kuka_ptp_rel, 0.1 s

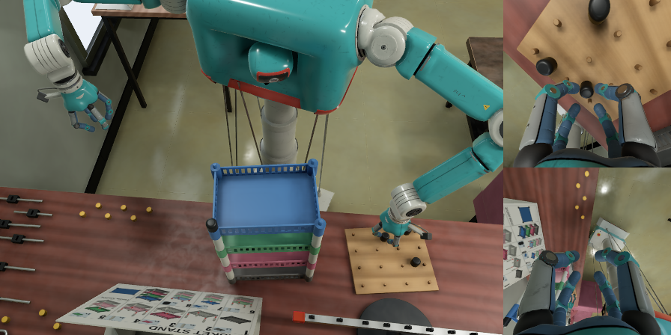R joints 69 84 -60 114 105 -84 -115, 403 -331 415, 0 15 -99, -95 32 4, 35, tips 0 -24 123, 24 0 123, 0 24 123, -24 0 123. L joints 25 80 -82 110 -128 42 83, 231 452 57, 0 0 -100, 86 51 0, 34, tips 0 24 123, 24 0 123, 0 -24 123, -24 0 123. Torso joints 603. Base. Camera 788 326 1168, -46 -27 -85, -42 91 -6

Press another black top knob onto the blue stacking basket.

R: GRIP(34.4)
L: PTP_REL {A1 -0.31, A2 -0.89, A3 -0.02, A4 -1.15, A5 -0.23, A6 -0.33, A7 -0.15}
L: GRIP(34.6)
